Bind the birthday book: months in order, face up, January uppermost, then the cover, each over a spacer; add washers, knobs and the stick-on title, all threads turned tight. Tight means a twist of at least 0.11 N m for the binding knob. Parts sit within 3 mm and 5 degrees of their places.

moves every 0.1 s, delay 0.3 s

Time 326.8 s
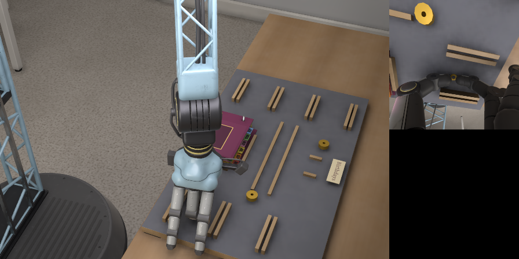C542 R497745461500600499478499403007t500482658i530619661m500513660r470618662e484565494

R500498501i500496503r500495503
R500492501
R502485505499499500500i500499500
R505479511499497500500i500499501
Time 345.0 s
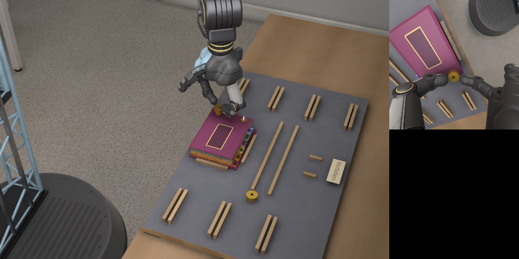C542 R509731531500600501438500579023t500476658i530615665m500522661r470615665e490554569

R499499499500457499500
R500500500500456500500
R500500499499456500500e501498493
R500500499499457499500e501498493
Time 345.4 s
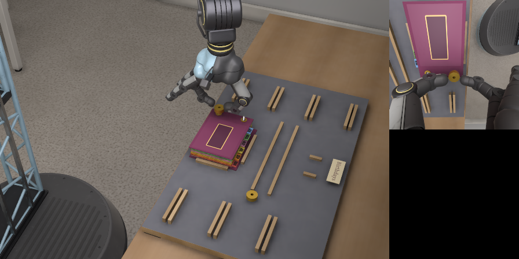C542 R509731531501600501407500537024t500475658i530625657m500523660r470624657e490554568

R500499499500457499500
R500500499500456500500
R501500499500455500500
R500500500500455499500e501497484
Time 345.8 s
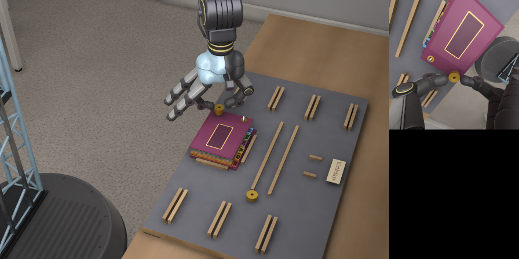C542 R509731530501600500403501476024t500475658i530625657m500523660r470625657e491553564

R500500500500455499500
R500500500500454500500
R501500499500452500500
R500500500500450499500
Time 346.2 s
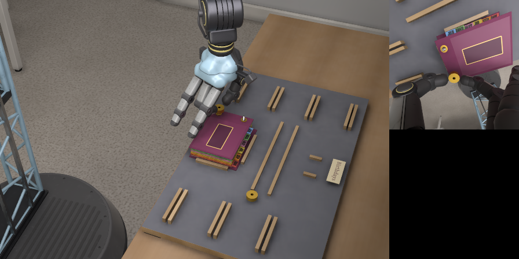C542 R509731530501600501435501424024t500475658i530625657m500523660r470625657e491551559

R500500499500448499500
R500499499500446499500
R500500501500445500500
R500500501500444500500
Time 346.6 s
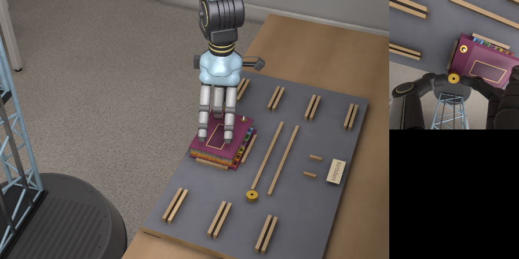C542 R510731530500600501498501400024t500475658i530625657m500523660r470625657e491550551

R500500500500444500500
R500500499500444499500
R500500501500444499500
R500500500499443499500
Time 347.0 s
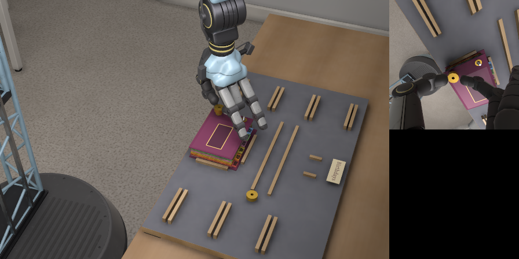C542 R510731531500600501569500427024t500475658i530625657m500523660r470625657e491548541

R499499501499443500500
R499500500499444500500
R499500500500444500500
R500500500500444500500
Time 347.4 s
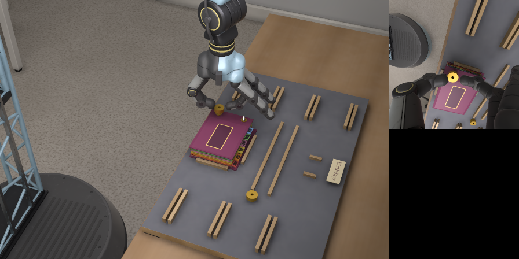C542 R510731531501600501600499499024t500475658i530625657m500523660r470625657e491548535

R500500500500444500500
R499500500500444500500
R498500500500444500500
R499500500500444499500
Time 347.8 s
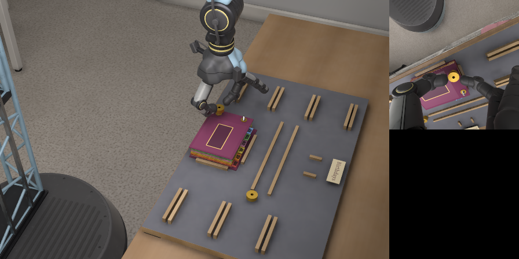C542 R510731531501600501570499571024t500475658i530625657m500523660r470625657e491548532

R499500500500444499500
R499500499499444500500
R499500499499446500500
R500500499500452500500e499499496
